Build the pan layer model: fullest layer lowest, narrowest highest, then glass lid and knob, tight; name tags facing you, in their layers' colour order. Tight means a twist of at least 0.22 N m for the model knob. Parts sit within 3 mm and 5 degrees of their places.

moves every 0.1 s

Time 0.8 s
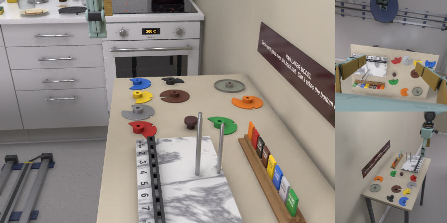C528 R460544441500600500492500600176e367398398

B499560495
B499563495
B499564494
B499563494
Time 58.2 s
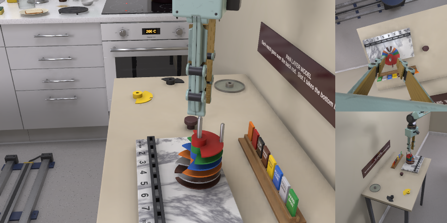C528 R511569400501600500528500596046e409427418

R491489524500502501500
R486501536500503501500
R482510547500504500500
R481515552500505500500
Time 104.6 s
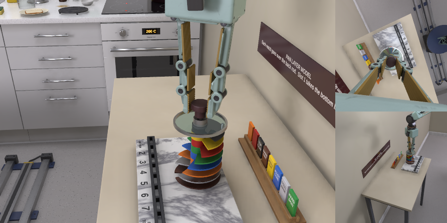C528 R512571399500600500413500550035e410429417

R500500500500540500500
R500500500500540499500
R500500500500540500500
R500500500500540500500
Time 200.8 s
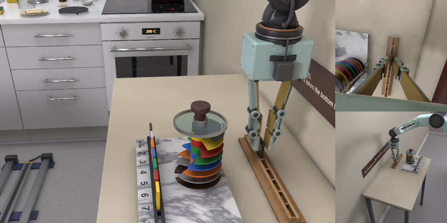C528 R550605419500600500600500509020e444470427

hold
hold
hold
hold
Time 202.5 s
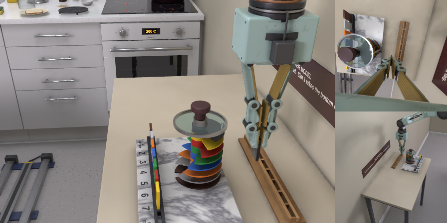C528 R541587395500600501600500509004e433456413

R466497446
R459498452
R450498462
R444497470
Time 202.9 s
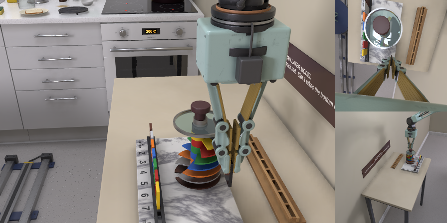C528 R524587375502600501599498510004e423445402

R440497477
R440497481
R448499486
R460502490
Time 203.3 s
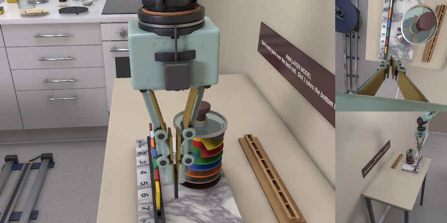C528 R499585366503600500599497510004e408431398

R477514494
R490523497
R498527500
R499524501
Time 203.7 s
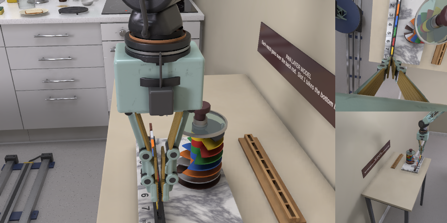C528 R492595364500600500599500510004e409433396

R500514500
hold
hold
hold
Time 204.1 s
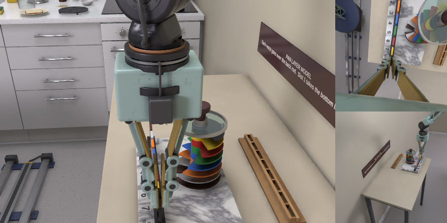C528 R492597364500600500599500510004e410434395

hold
R500502501
R500504501
R500505500
R500505500
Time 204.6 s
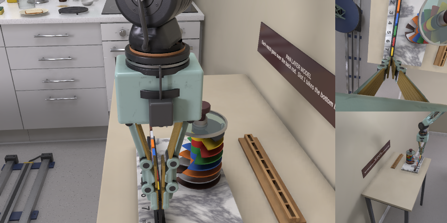C528 R492598364500600500599500510004e411435395

R500505500
R500505500
R500504500
R500504500
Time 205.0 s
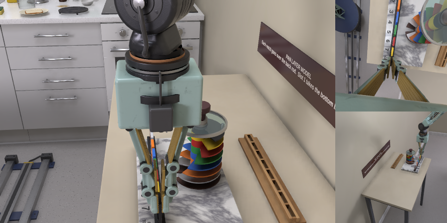C528 R492601364500600500599500510004e412436395

hold
hold
hold
R500500500
hold
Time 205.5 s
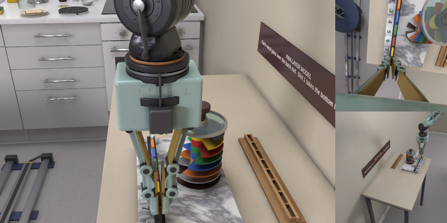C528 R492601364500600500599500510004e412436395

R500500500500499500510
R500500500500499500508
hold
hold
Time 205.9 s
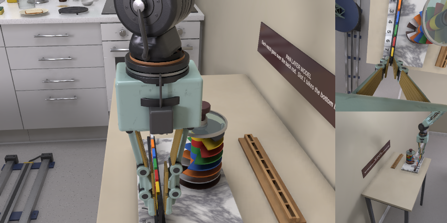C528 R492601364500600500599500511014e412436395

R500495500
R500486500
R499474499500500500540
R496464498500500500540
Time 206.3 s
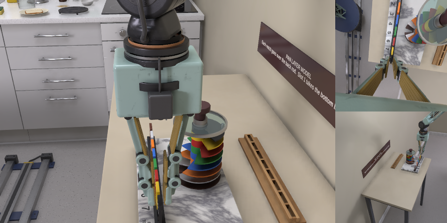C528 R492594364500600500599500511014e409433396

R490457496500500501540
R481456493500500501540
R475458490500500500540
R472459489501501501539
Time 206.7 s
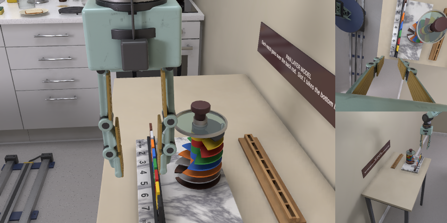C528 R485577361501600499599499511055e397422397

R472458488
R473460489
R476466491500500501500
R484476493
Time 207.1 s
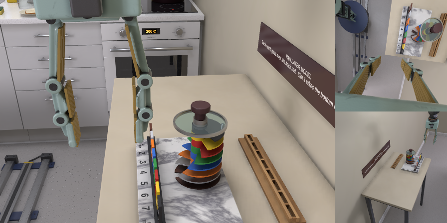C528 R474560357502600500599498510080e383412399

R491487495
hold
R499499499
R501500500
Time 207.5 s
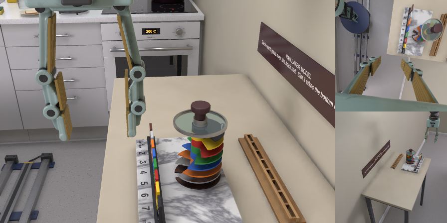C528 R471557356500600500599500510080e380410399

hold
hold
hold
hold
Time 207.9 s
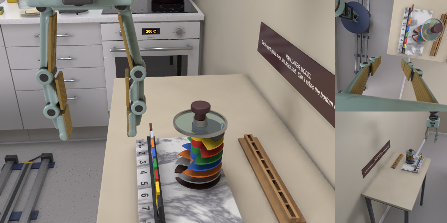C528 R471557356500600500599500510080e380411399

hold
hold
hold
hold
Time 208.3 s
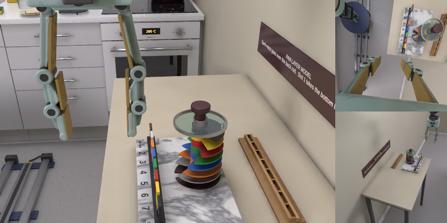C528 R471557356500600500599500510080e380411399

hold
hold
hold
hold
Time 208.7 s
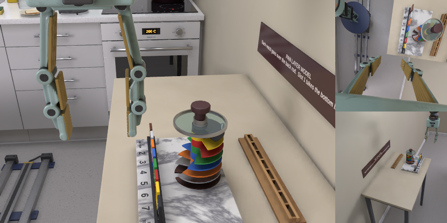C528 R471557356500600500599500510080e380411399

done
